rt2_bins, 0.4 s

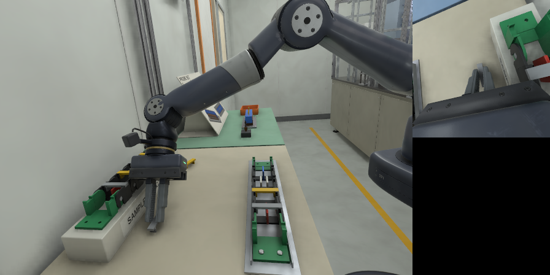R 726 30 904, 18 56 -81, 95 -32 -1, 12. Base. Camera 641 441 1179, -8 -95 -30, -99 12 -11

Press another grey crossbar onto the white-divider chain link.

0 121 127 157 137 122 105 255 128 128 128
